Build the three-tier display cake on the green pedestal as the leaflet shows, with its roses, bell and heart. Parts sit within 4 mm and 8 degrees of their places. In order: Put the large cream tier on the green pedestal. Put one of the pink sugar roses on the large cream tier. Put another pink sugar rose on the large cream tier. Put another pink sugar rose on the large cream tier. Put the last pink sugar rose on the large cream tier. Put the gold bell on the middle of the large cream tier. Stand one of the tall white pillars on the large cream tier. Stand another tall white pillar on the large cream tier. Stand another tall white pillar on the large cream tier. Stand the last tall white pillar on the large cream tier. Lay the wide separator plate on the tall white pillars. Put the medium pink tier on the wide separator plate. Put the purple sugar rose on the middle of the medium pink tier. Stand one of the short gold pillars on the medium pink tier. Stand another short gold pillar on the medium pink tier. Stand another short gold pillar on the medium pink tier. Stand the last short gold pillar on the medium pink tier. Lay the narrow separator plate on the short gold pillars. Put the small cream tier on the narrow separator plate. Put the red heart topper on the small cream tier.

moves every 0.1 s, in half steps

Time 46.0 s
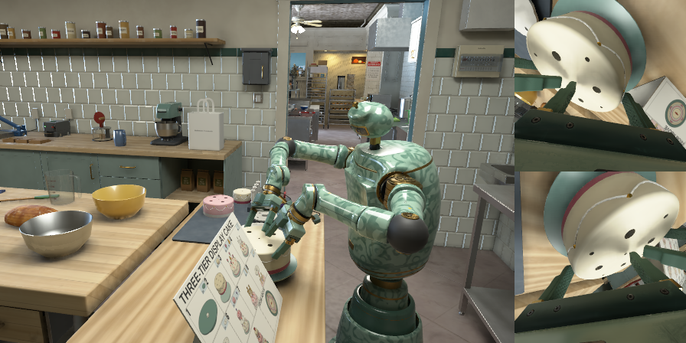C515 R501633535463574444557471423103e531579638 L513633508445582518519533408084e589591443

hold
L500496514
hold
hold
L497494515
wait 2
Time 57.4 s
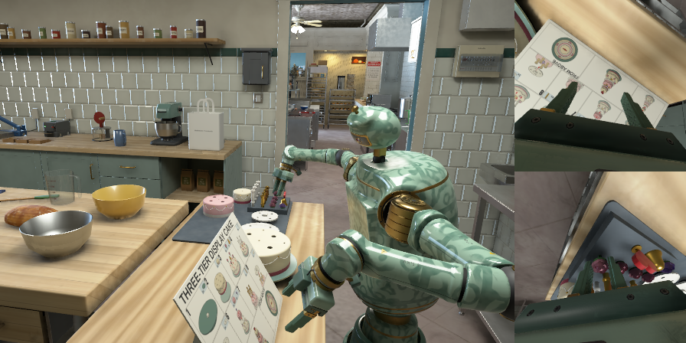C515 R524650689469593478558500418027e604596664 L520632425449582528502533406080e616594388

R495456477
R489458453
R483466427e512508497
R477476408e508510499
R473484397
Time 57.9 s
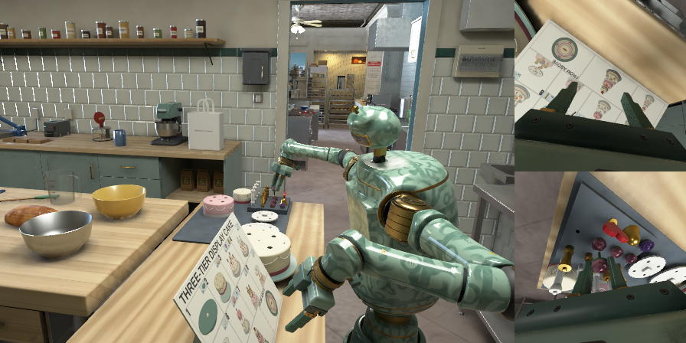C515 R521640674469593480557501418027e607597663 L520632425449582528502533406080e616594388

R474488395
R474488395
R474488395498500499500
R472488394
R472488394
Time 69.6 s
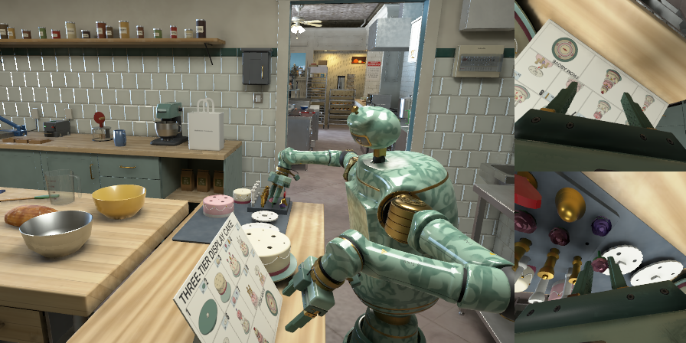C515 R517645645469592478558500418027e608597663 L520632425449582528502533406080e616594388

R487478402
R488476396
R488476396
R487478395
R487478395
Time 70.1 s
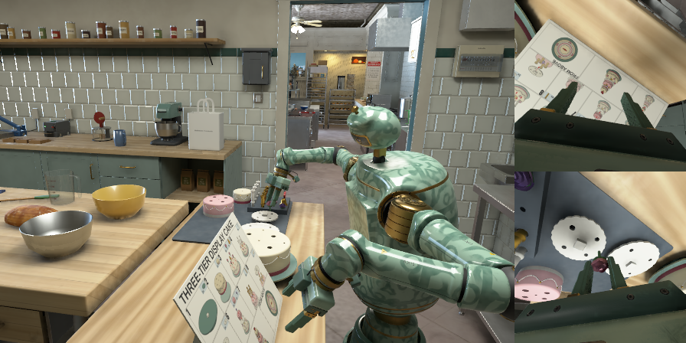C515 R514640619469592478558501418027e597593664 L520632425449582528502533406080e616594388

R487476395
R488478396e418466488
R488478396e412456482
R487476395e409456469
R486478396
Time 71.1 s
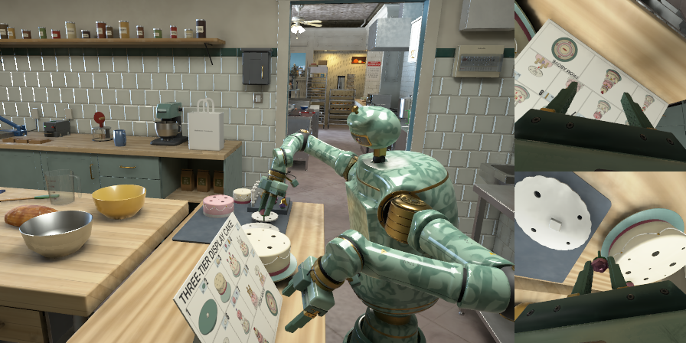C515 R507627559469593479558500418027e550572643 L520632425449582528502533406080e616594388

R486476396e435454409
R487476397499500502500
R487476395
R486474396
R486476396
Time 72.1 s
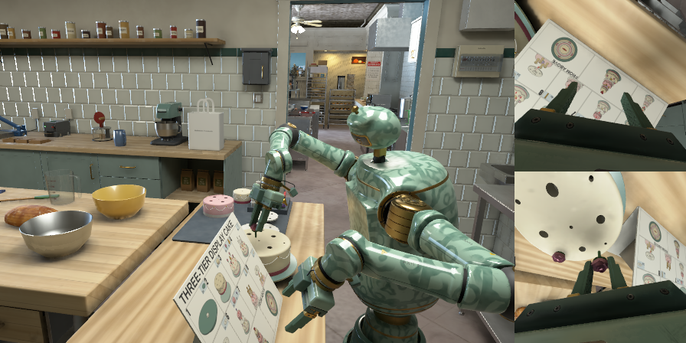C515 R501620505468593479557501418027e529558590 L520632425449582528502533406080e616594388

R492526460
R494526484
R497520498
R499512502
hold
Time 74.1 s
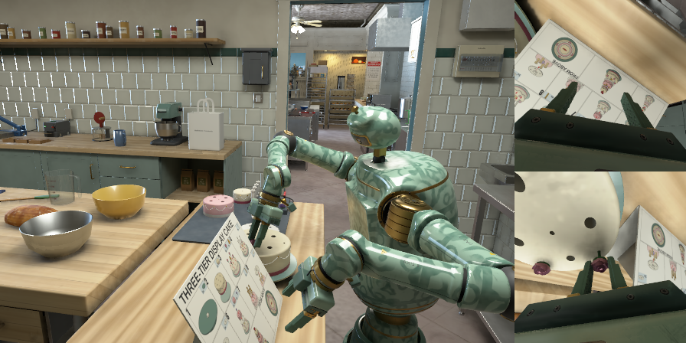C515 R500630501468592479557501418027e526564584 L520632425449582528502533406080e616594388

R502506501
hold
hold
hold
R500506500
R500512500
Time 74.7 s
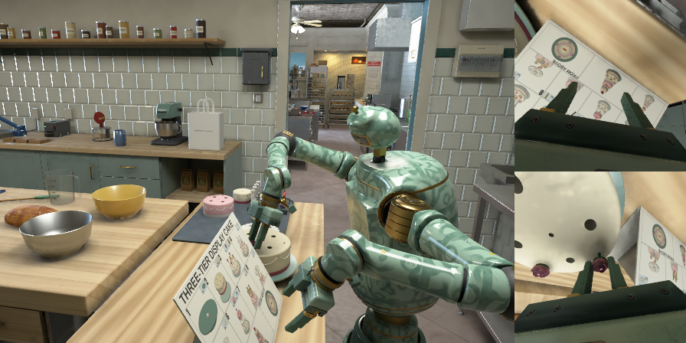C515 R500631501468592479557501418027e526565584 L520632425449582528502533406080e616594388

R502514501
R502512501
R502510501
R500508500502500501514
hold
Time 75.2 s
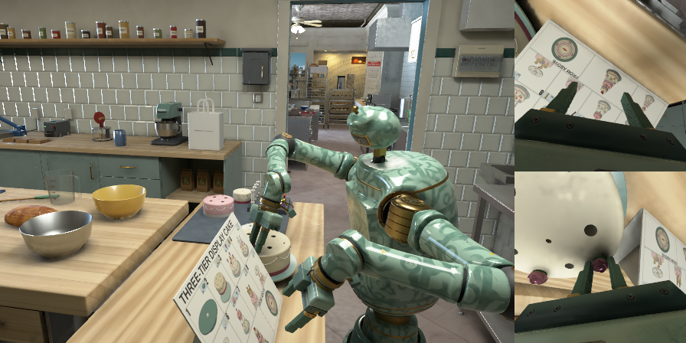C515 R500634501468592479557501418029e525567584 L520632425449582528502533406080e616594388

hold
hold
hold
hold
R502490501
R502480501
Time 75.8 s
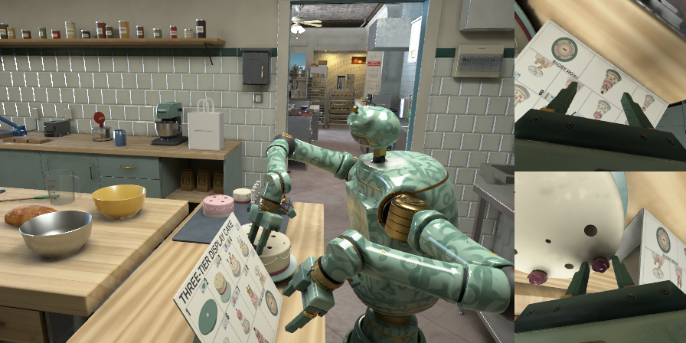C515 R500634501468592479557501418041e525567584 L520632425449582528502533406080e616594388

R502468501
R502462504
R505476531
R509494563
R512502590
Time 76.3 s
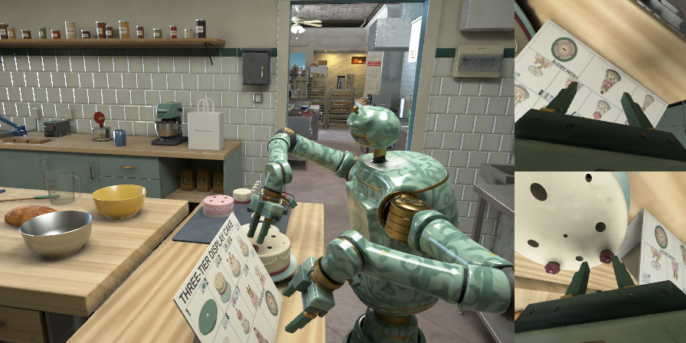C515 R501628508467592479557502418041e527563591 L520632425449582528502533406080e616594388

R514506604498500499500
R514506608
R515506609
R517506610
R517506610
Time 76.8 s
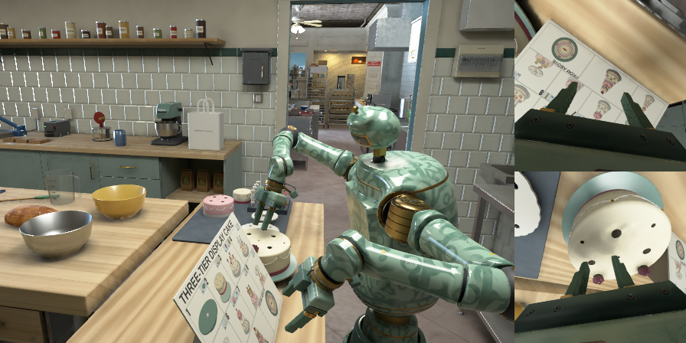C515 R504629536467592478557501418041e534565620 L520632425449582528502533406080e616594388

R514506611
R515506609
R517506610501498498500
R515506609
R514506611
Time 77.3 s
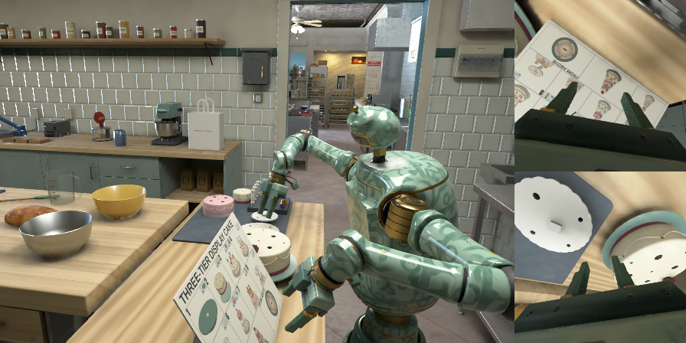C515 R508630566468592478558500419041e553573646 L520632425449582528502533406080e616594388

R514506611
R517506610
R516506612
R514506611
R514506611
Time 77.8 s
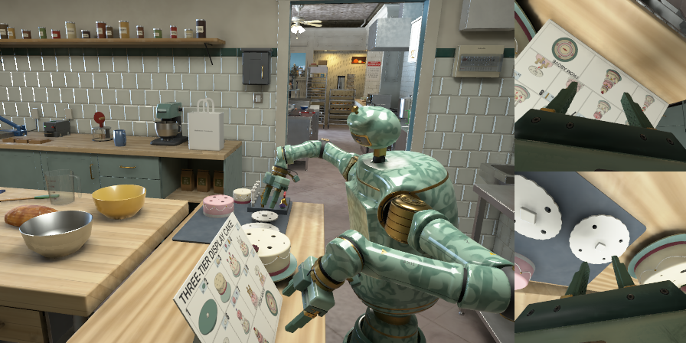C515 R512632596468592478558500419041e580585661 L520632425449582528502533406080e616594388

R515506609
R515506609
R514506611
R514506611
R514506611e550528496
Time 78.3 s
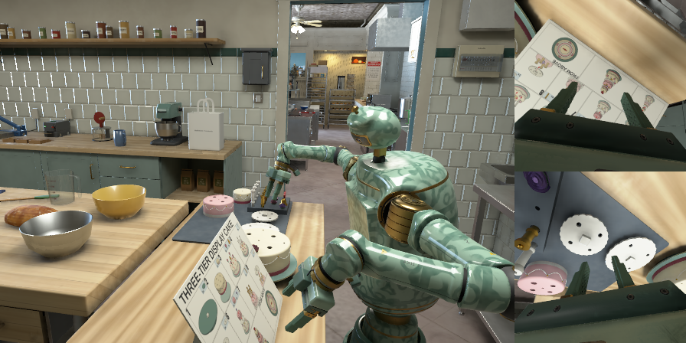C515 R515633625469592478558500419041e600594664 L520632425449582528502533406080e616594388

R514506611500500500500e540526496
R513506613e532522496
R515506609
R513506598
R511504584503500500500
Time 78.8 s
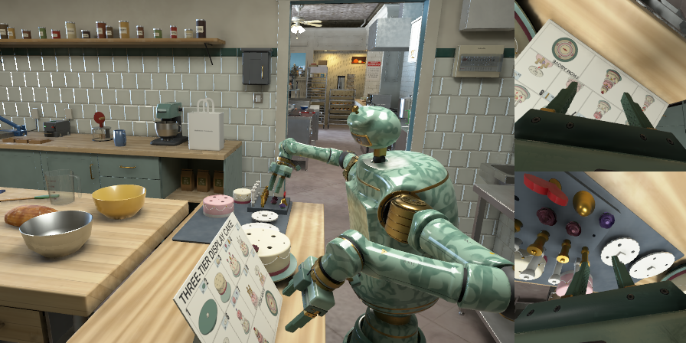C515 R519635654469592477558499419041e608598663 L520632425449582528502533406080e616594388

R507502562
R504502542
R503502527
R501500516
R501500508
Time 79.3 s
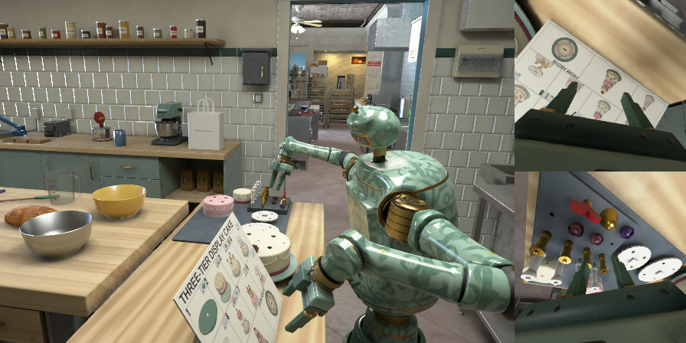C515 R520635665469592478559500419041e608598663 L520632425449582528502533406080e616594388

hold
hold
hold
hold
R501514498
R501532498
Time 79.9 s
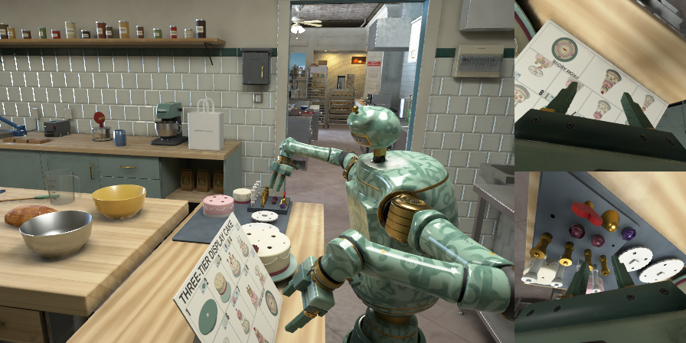C515 R520637665469592478558500419041e608598663 L520632425449582528502533406080e616594388

R500542500e507510497
R502546501502502501500e507514497
R502548501
R502548501
R500538500
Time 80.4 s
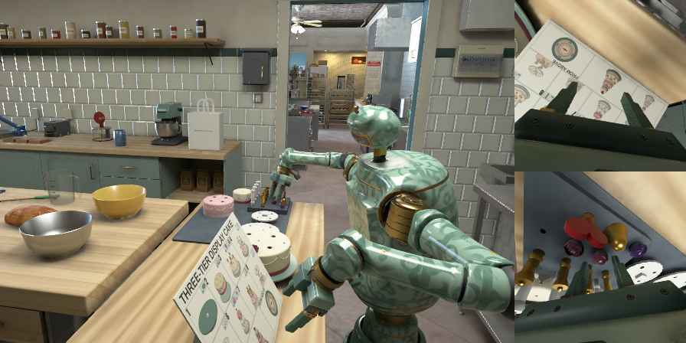C515 R520650665469593479558501418041e610600663 L520632425449582528502533406080e616594388

R500526500
R503516500
R503508500
R500504500
hold
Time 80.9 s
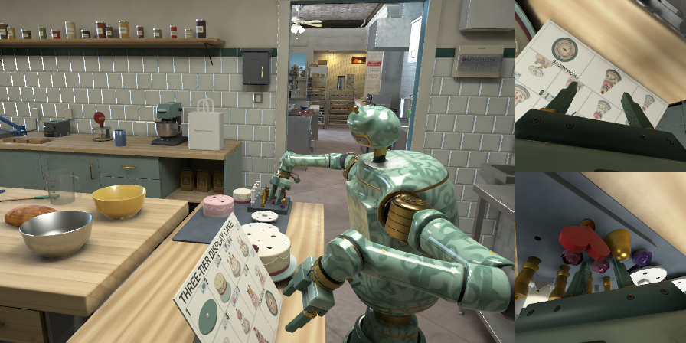C515 R520654665468592479558501418041e610600663 L520632425449582528502533406080e616594388

hold
R502498501500500500460
hold
hold
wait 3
R500490500
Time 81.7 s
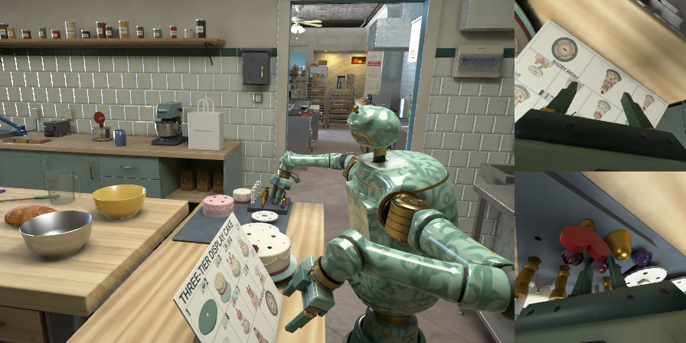C515 R520654665468592479558501418027e610600663 L520632425449582528502533406080e616594388

R500480500
R500468500
R501462496
R498470469
R494480439e500502500
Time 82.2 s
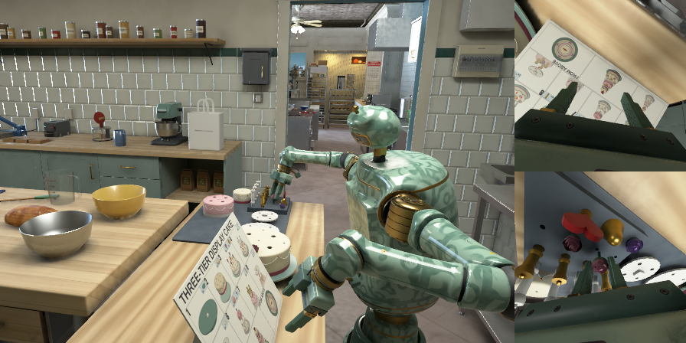C515 R520646663468592479558501418027e610599663 L520632426449582528502533406080e616594388

R490482417e497502500
R489482401e487500501
R488480396
R490480394
R490482394
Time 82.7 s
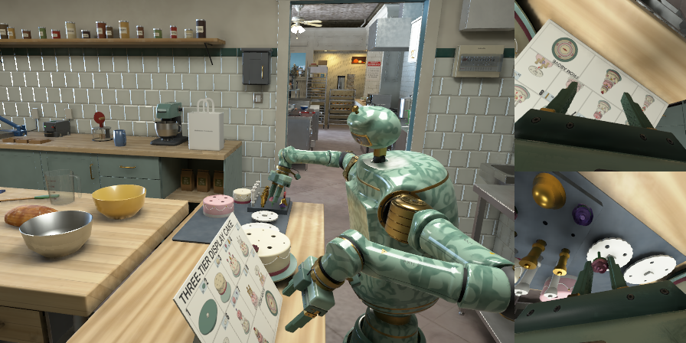C515 R517641637468593480557502418027e606598663 L520632425449582528502533406080e616594388

R488482396
R490480394
R490480394
R488480393497500500500
R488480396
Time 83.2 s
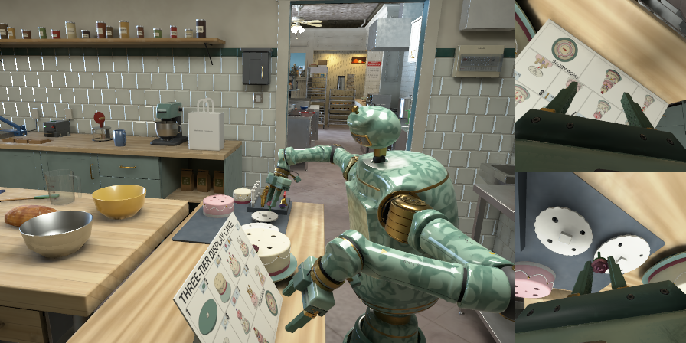C515 R514637608468592479557501418027e591590663 L520632425449582528502533406080e616594388

R488480396e412456482
R490480394e407450473
R490480394e407448461
R488482396e408450454
R487480397
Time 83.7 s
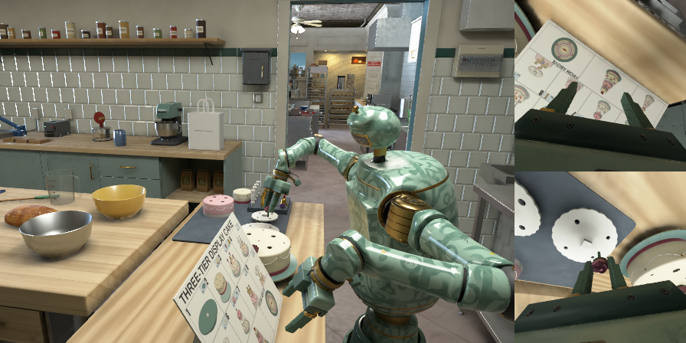C515 R511632580468592479557501418027e566577655 L520632425450582528502533406080e616594388

R488478396
R488478396
R487480397
R487482407
R491484423
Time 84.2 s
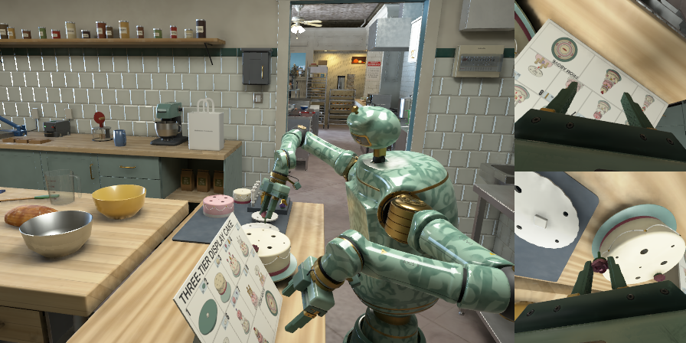C515 R508627552468592479557501418027e544565634 L520632425450582528502533406080e616594388

R493488444
R495492462
R496494478
R498496489
R499496494
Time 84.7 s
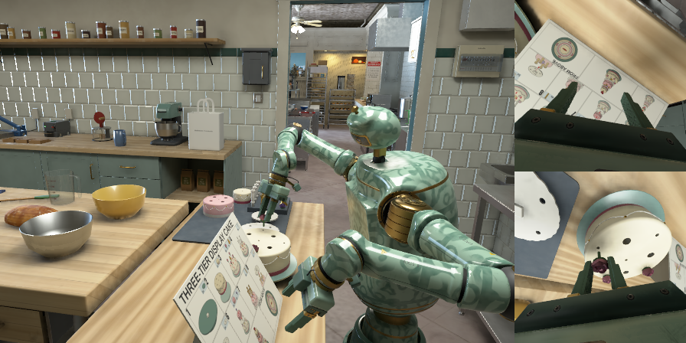C515 R507625542468592478557501418027e539562626 L520632425449582528502533406080e616594388

hold
R500498500500502500500
hold
hold
R502504501
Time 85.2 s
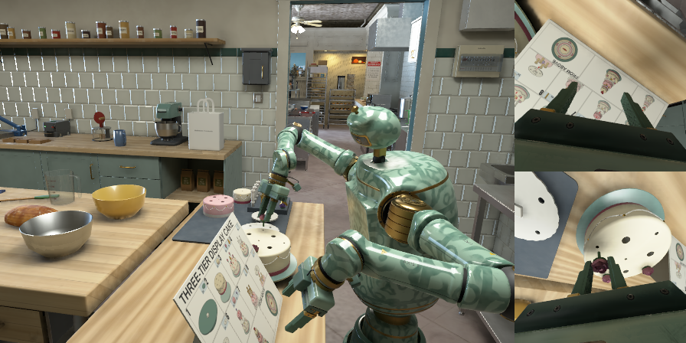C515 R507625542467592479557501418027e539562625 L520632425449582528502533406080e616594388

R500508503
R500510503501500498500
R499512502
R499514502
R502512501
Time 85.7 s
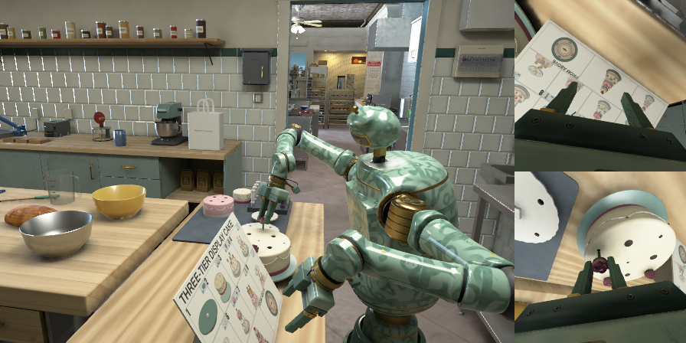C515 R507628543468592479557501418027e538564625 L520632425449582528502533406080e616594388

R502510501
R500508500
hold
R502502501
R502500501
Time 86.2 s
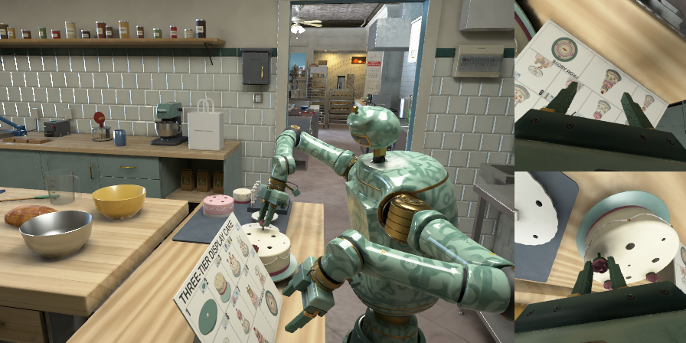C515 R507630543468592479557501418027e537565625 L520632425449582528502533406080e616594388

hold
hold
R500506500
R500512500
R502516501
R502514501
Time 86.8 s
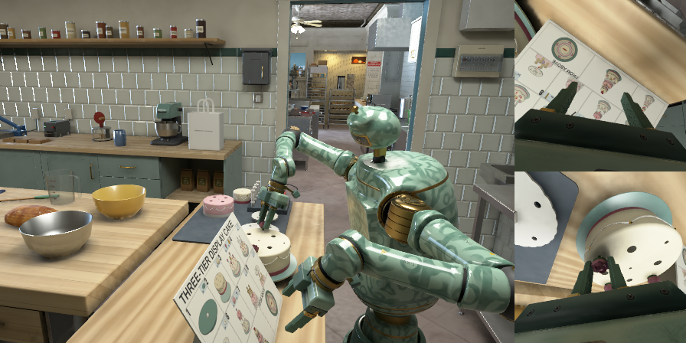C515 R507633543468592479557501418027e537566625 L520632425449582528502533406080e616594388

R500510500
R500506500500500500514
hold
R502502501
hold
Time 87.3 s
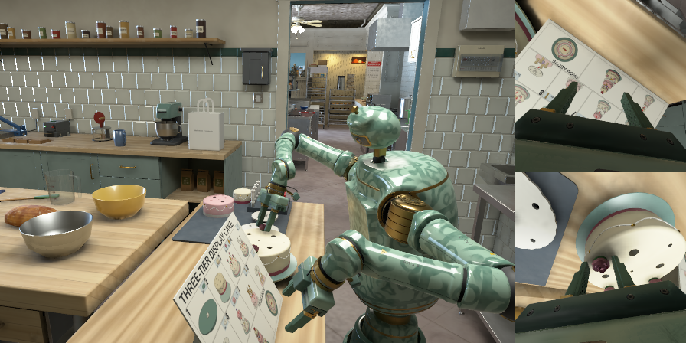C515 R507634543468592479557501418041e536567625 L520632425449582528502533406080e616594388

hold
hold
R501490498
R501478498
R502466501
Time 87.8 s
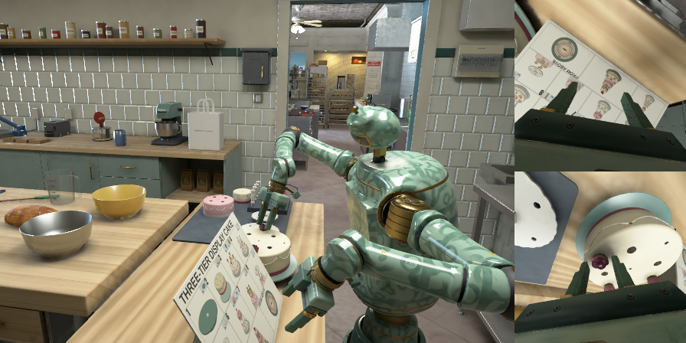C515 R507632543468592479557501418041e537566625 L520632425449582528502533406080e616594388

R501462506
R503478530500502500500
R507496559500506500500
R511504584500510500500
R513506598500512500500e563518577
